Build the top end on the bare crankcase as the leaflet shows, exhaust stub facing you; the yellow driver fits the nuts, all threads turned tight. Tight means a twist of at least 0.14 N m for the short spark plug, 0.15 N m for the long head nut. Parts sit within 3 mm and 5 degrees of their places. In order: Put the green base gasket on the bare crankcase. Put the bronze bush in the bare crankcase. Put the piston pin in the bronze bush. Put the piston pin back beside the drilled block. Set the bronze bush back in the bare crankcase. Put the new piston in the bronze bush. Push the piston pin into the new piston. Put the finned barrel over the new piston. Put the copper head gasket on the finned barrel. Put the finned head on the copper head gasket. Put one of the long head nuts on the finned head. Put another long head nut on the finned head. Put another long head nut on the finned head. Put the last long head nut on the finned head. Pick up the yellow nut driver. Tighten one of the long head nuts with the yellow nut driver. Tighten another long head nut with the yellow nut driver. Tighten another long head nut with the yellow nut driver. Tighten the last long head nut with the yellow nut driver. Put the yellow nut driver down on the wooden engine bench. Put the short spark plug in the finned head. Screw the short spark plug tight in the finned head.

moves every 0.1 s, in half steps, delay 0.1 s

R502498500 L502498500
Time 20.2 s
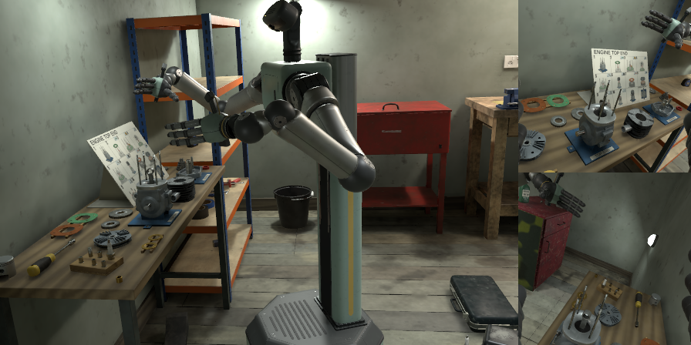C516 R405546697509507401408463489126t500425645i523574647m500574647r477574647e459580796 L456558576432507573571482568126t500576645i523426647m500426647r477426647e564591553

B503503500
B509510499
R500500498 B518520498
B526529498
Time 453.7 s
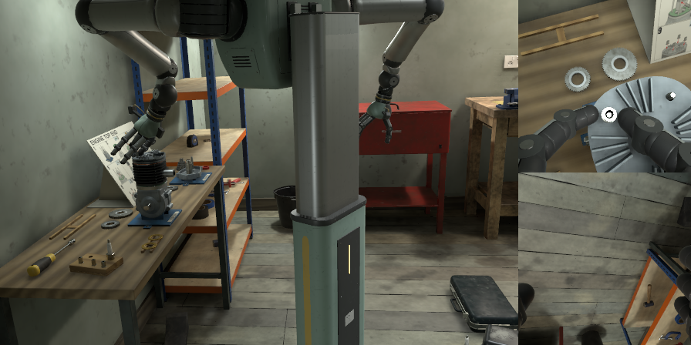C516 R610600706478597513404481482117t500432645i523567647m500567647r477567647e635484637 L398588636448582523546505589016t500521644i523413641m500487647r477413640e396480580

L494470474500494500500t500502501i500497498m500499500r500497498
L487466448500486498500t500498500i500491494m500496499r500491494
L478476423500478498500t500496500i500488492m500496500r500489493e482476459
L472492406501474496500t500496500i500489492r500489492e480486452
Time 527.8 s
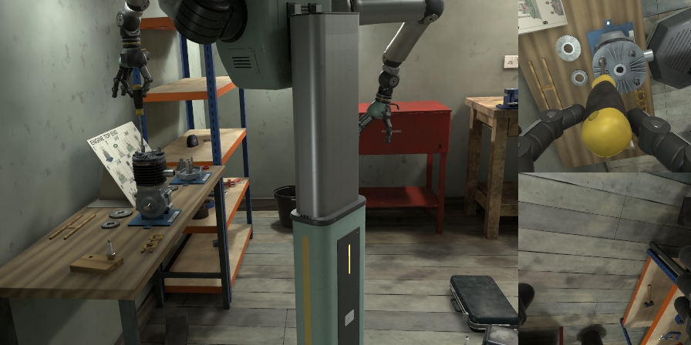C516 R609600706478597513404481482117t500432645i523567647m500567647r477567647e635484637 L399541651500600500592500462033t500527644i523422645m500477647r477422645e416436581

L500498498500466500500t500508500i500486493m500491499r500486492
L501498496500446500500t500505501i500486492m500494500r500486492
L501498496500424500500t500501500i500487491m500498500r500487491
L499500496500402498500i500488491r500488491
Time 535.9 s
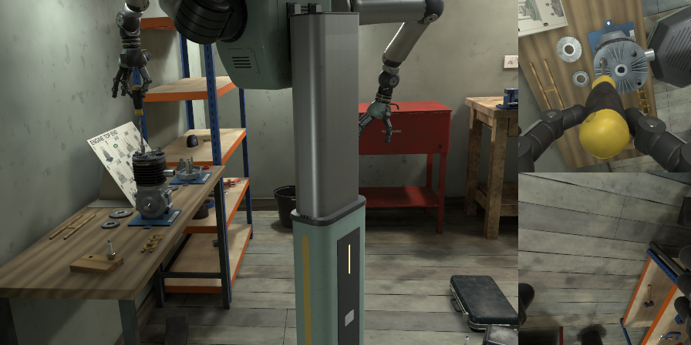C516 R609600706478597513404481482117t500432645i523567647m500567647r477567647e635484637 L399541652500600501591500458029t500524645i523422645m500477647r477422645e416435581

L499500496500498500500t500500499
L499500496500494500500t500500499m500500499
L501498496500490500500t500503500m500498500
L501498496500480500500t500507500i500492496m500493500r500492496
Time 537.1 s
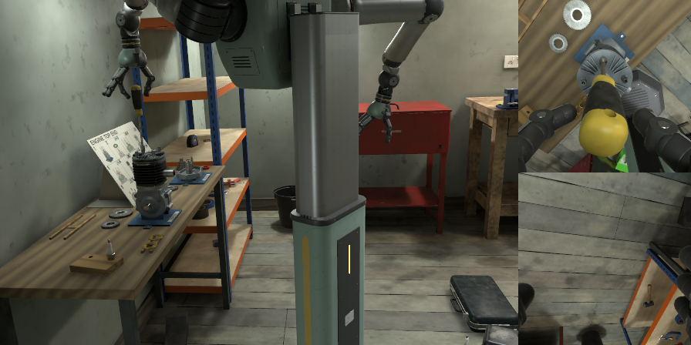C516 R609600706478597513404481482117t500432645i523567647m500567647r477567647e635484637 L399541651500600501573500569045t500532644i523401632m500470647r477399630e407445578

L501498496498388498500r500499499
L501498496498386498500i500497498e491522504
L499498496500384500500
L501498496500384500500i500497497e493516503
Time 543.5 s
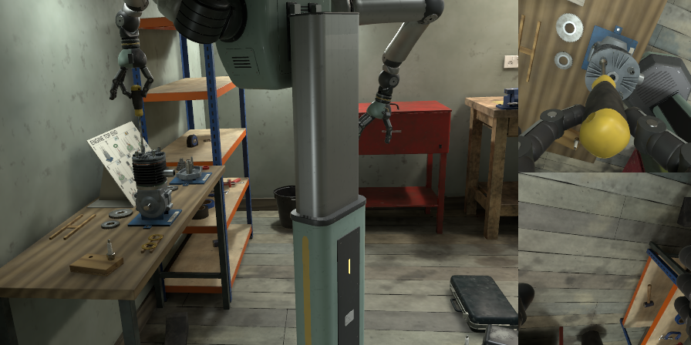C516 R610600706478597513404481482117t500432645i523567647m500567647r477567647e635484637 L399541652500600500600500494027t500523645i523422645m500478646r477422645e414438580

L499498496500562500500e523482509
hold
hold
hold
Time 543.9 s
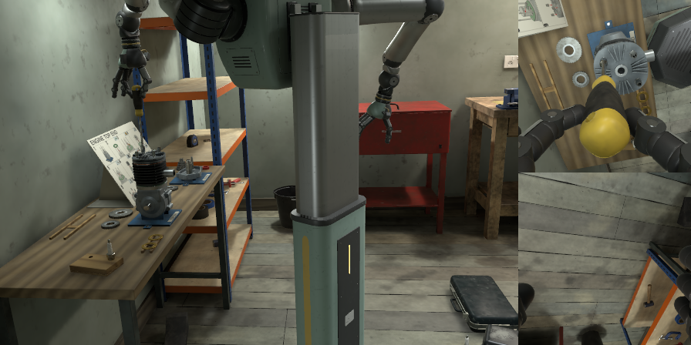C516 R610600706478597513404481482117t500432645i523567647m500567647r477567647e635484637 L399541652501600500590500457027t500523645i523422645m500478646r477422645e416435581

Lt500484495m500525490
L501498496500500502500t500495499m500509498
Lt500501500m500500501
L501498496500498500500m500499500
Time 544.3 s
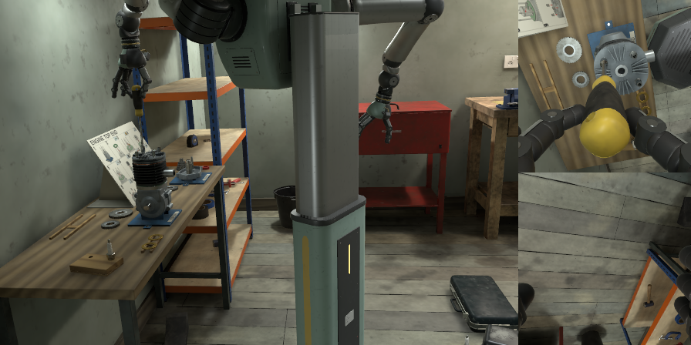C516 R609600706478597513404481482117t500432645i523567647m500567647r477567647e635484637 L399541652500600500591500458029t500524645i523422645m500478647r477422645e417435581

L501498496500494500500
L499500496500490500500t500500499m500500499
L499500496500480500500t500503499m500498499
L501498496500466500500t500507500i500492496m500493500r500492496
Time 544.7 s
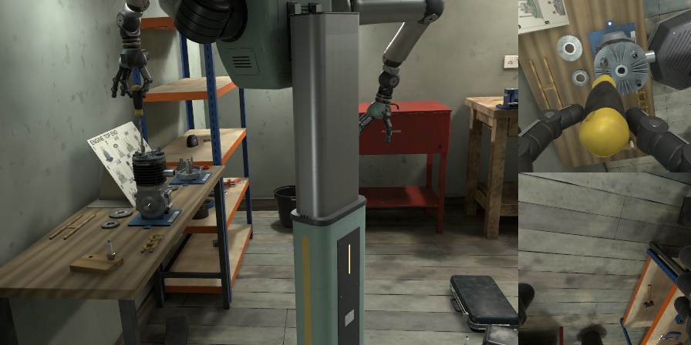C516 R609600706478597513404481482117t500432645i523567647m500567647r477567647e635484637 L399541651500600500593500463032t500525645i523422645m500476647r477422645e416436581

L501498496500444498500t500508500i500486493m500493500r500486493
L501498496502424498500t500505500i500486492m500495500r500486492
L501500496500404500500t500502500i500487491m500498500r500487491e470534495
L499498496500388500500i500488491r500488491
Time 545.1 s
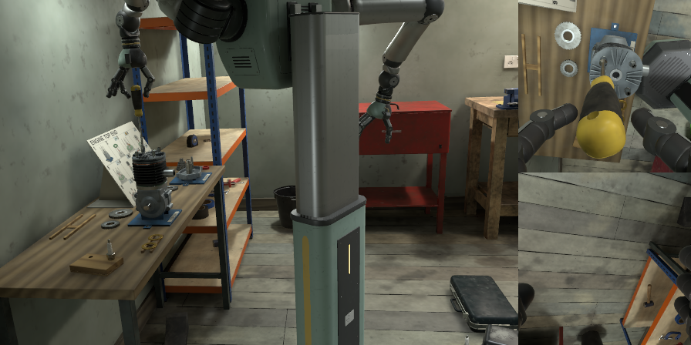C516 R610600706478597513404480482117t500432645i523567647m500567647r477567647e635484637 L399541651500600500599500510045t500532645i523409638m500469646r477409638e411440580

L499498496500384498500
L501498496500382498500i500494495
L501500496500386500500r500498498
L501500496500386500500e489522504
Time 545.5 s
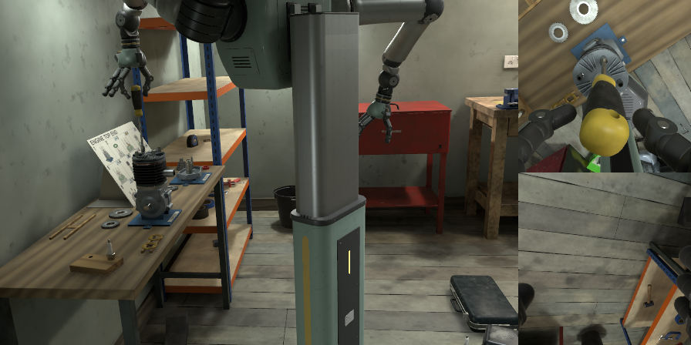C516 R609600706478597513404481482117t500432645i523567647m500567647r477567647e635484637 L399541651500600500556500583045t500532645i523399630m500469646r477398630e406447579

L501498496500386500500
L501498496500384498500
L501498496500384498500e493518505
L499500496500388500500e503500505
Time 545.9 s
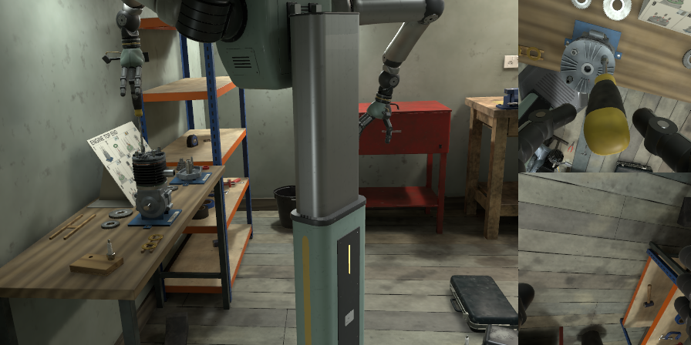C516 R610600706478597513404480482117t500432645i523567647m500567647r477567647e635484637 L399541651500600500472500596045t500532645i523398629m500469646r477398629e404451578

L500498498500390500500e505498505
L503498497500388498500e503500505
L501498496500388498500e501500504
L499498496500386500500e501500504
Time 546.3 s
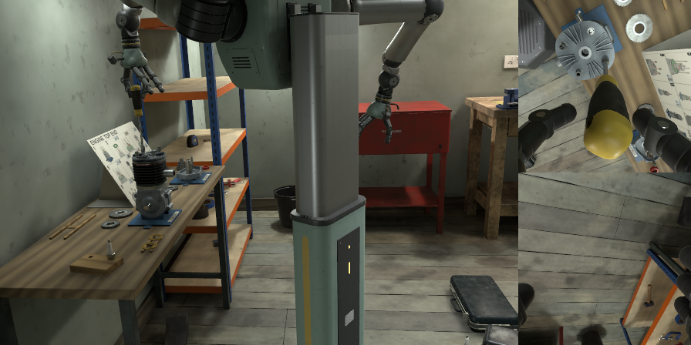C516 R610600706478597513404481482117t500432645i523567647m500567647r477567647e635484637 L399541652500600500410500543045t500532645i523398629m500469646r477398629e404451579

L499500496500388500500e503498505
L501500496500390498500e502502502
L501498496500388498500e503500503
L501498496500388500500e502502502
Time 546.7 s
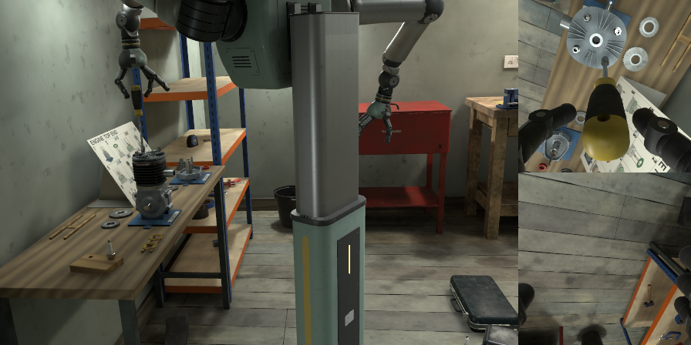C516 R609600706478597513404481482117t500432645i523567647m500567647r477567647e635484637 L399541652500600500408500461045t500532645i523398629m500469646r477398629e404451579

L501498496500388500500e501500504
L501498496500388498500e502500502
L501498496500388500500e502502502
L499498496500390500500e503498503
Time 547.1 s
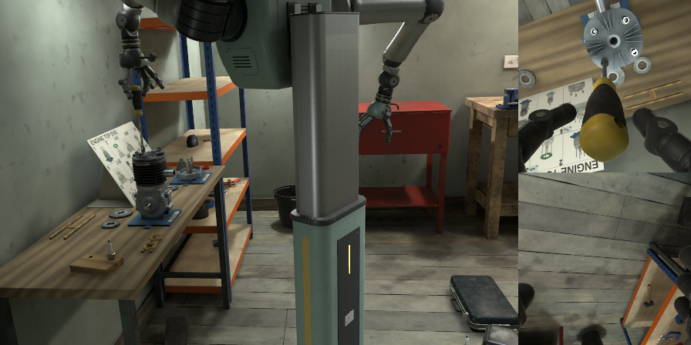C516 R610600706478597513404481482117t500432645i523567647m500567647r477567647e635484637 L399541651500600500469500405045t500532645i523398629m500469646r477398629e404451579

L498498498500388500500e500502500
L501498496500388500500e500504502
L501500496502388498500e496508501
L501500496502384498500
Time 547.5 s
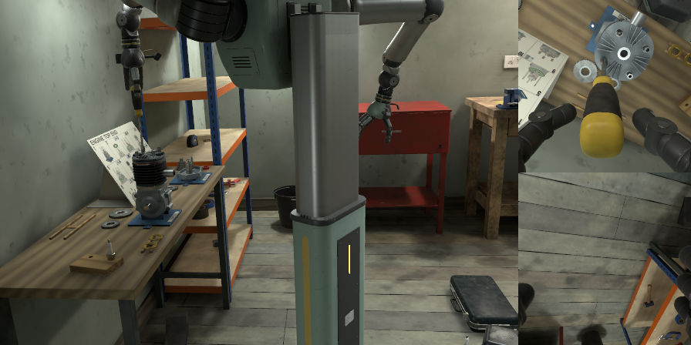C516 R610600706478597513404481482117t500432645i523567647m500567647r477567647e635484637 L399541651500600500550500413045t500532645i523398629m500469646r477398629e404451579

L501498496500394500500e495514503
L499498496500438500500
L501498496500480500500
hold
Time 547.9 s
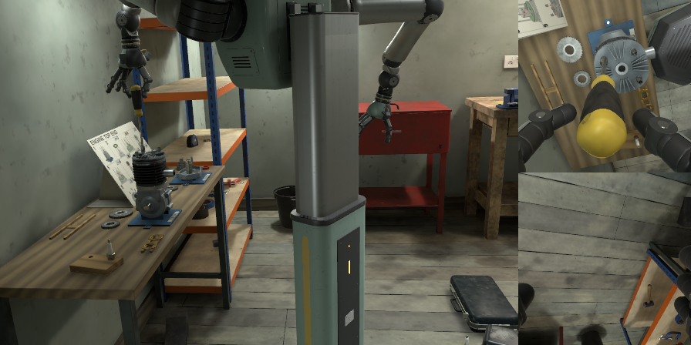C516 R609600706478597513404481482117t500432645i523567647m500567647r477567647e635484637 L399541651500600500590500457045t500532645i523398629m500469646r477398629e403453579

hold
L498498498t500499500m500502500
L497498497t500496500m500505500
L498498498500502500500
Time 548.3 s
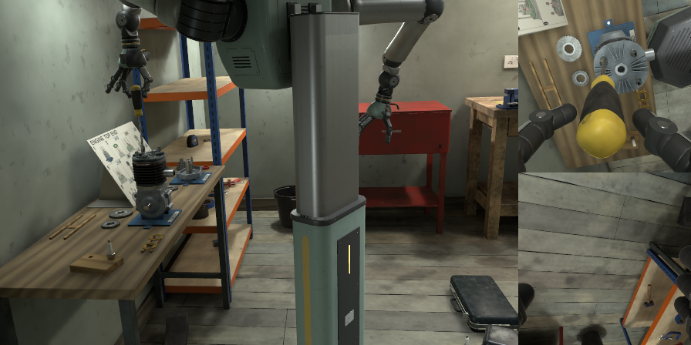C516 R609600706478597513404481482117t500432645i523567647m500567647r477567647e635484637 L399541652500600500591500458043t500531645i523398629m500471646r477398629e403454579

Lt500496500m500505500
L501498496500504500500t500496500m500505500
L501498496500510500500t500496500m500505500
L501498496500522500500t500496500m500505500
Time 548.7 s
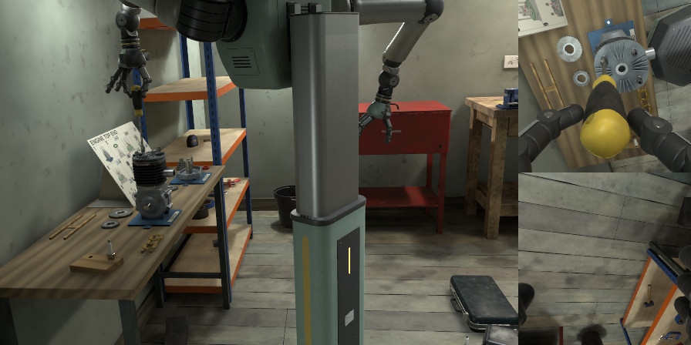C516 R609600706478597513404481482117t500432645i523567647m500567647r477567647e635484637 L399541652500600500589500454033t500527645i523398629m500477647r477398629e403453579

L499498496502536500500t500501500m500501500
L501498496502566500500t500493498i500502502m500512496r500502502e510482502
L501500496500594500500t500485495i500505504m500523490r500506505
L500498498500604502500t500479492i500506505m500530486
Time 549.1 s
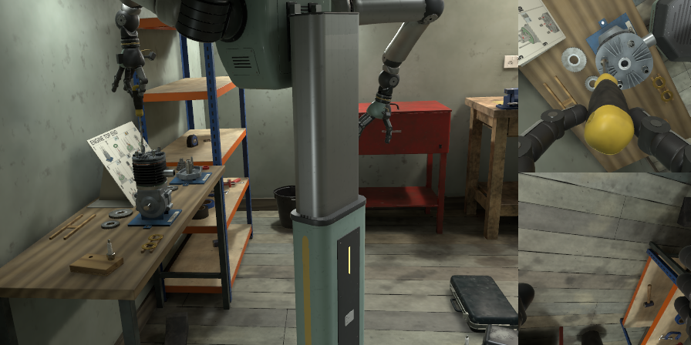C516 R609600706478597513404481482117t500432645i523567647m500567647r477567647e635484637 L399541651500600500557500418026t500525644i523399631m500481645r477399631e404450579

L500498498500606500500i500506505m500526488r500506505e518474504
L501498496500608500500t500480493i500506505m500527488r500506505
L501496496502608500500i500507505r500507505
L501496496502608500500i500507504m500528488r500507505
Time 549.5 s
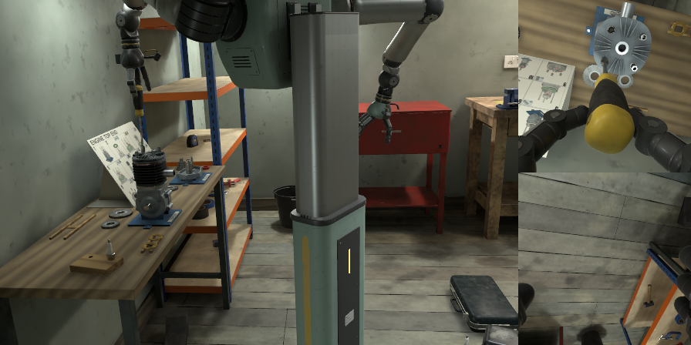C516 R610600706478597513404481482117t500432645i523567647m500567647r477567647e635484637 L399541652500600500481500402024t500523644i523407637m500481645r477407637e408445579

L499498496500608502500i500507504r500507504
L501498496500608502500i500507504m500529487r500507504e509494506
L500498498500606500500i500507504e500504502
L498498498500608500500i500507504r500506503e500504502
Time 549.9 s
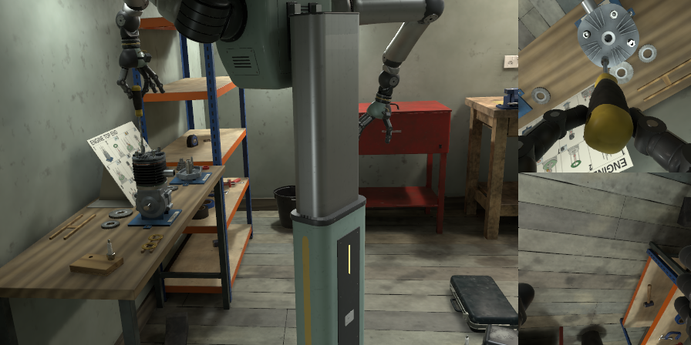C516 R610600706478597513404481482117t500432645i523567647m500567647r477567647e635484637 L399541652500600500416500446024t500523644i523415642m500481646r477415642e409443579

L499498496500608502500i500507503e502502502
L501498496500608502500r500505502e502500502
L501498496500608500500e502500502
L501498496500608500500e502500502
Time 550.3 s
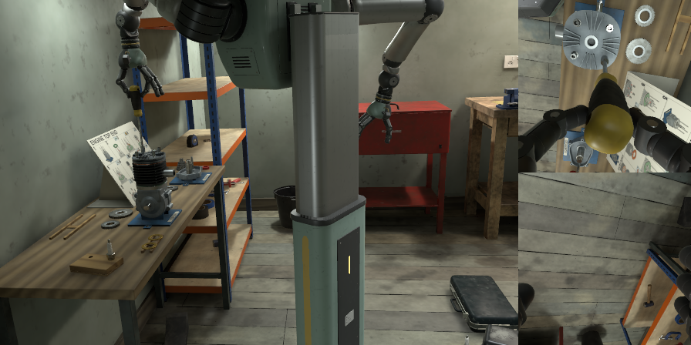C516 R610600706478597513404481482117t500432645i523567647m500567647r477567647e635484637 L399541652500600500403500525024t500523644i523422645m500481646r477421644e409443580

L501498496500608502500r500502501e503500503
L501498496500608502500e502502502
L501498496500608500500e502500502
L500498498500608500500e502500502
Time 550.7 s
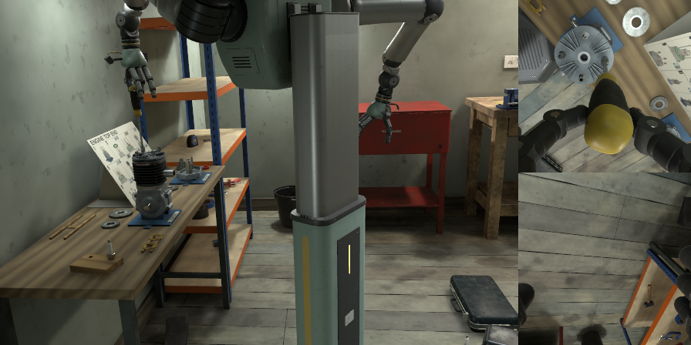C516 R609600706478597513404481482117t500432645i523567647m500567647r477567647e635484637 L399541651500600500452500587024t500523644i523422645m500481646r477422645e409443580

L500498498502608500500e502500502
L501498496502608500500e502500502
L501498496500606502500e502500502
L501498496500608502500e502502502
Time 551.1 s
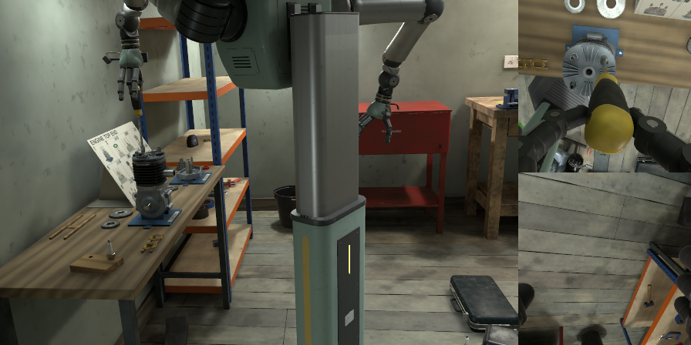C516 R609600706478597513404481482117t500432645i523567647m500567647r477567647e635484637 L399541651500600500530500595024t500523644i523422645m500481646r477423645e409443580

L500498498500608500500e502502502
L501498496500608500500
L501498496502608500500e502498500
L501498496502608500500
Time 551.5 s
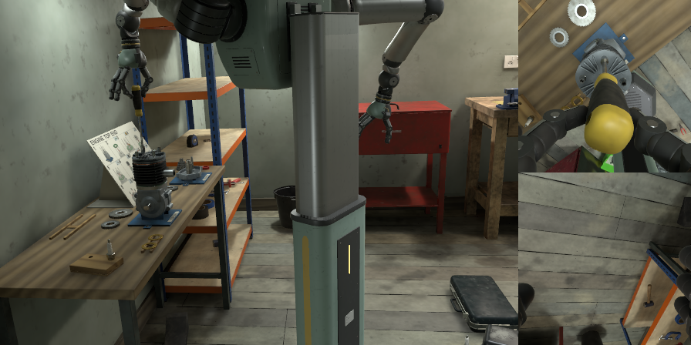C516 R609600706478597513404481482117t500432645i523567647m500567647r477567647e635484637 L399542652500600500590500543024t500523644i523422645m500481646r477423645e410442580

L499498496500606500500
L501498496500600502500
L502498498500594500500e528472510
L500498498500566500500e530472511
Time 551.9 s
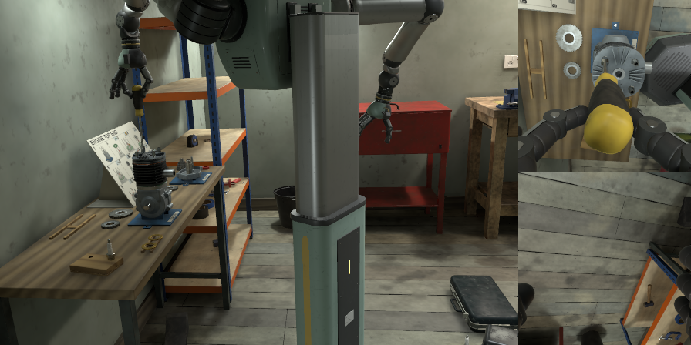C516 R609600706478597513404481482117t500432645i523567647m500567647r477567647e635484637 L399542652500600500595500469024t500523644i523422645m500481645r477423645e415438581

L499498496500528500500
hold
hold
Lt500483494m500526489
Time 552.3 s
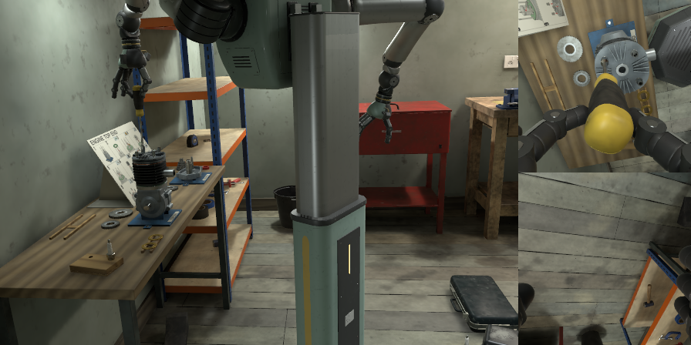C516 R609600706478597513404481482117t500432645i523567647m500567647r477567647e635484637 L399542652500600500590500457024t500523644i523422645m500481646r477423645e417436582

Lt500492498m500512496
L503498497502498498500t500501500m500501500
Lm500499500
L501500496500496500500
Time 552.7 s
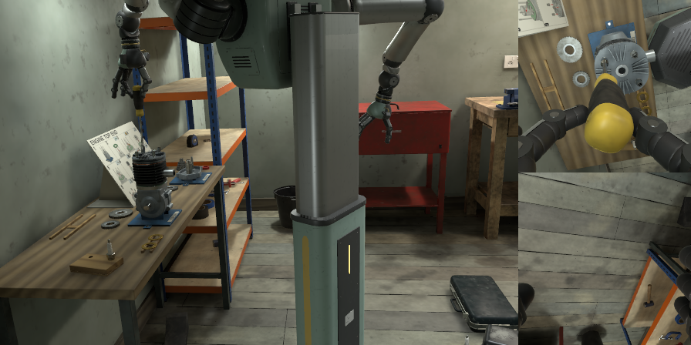C516 R610600706478597513404481482117t500432645i523567647m500567647r477567647e635484637 L399541652500600501591500458028t500525644i523422645m500479646r477423645e416436581

L498500498500490500500t500500499
L498498498500478500500t500502500i500497499m500498500r500497499
L499498496500466500500t500506500i500493497m500493500r500493497
L501498496500444500500t500509500i500485492m500490500r500486492
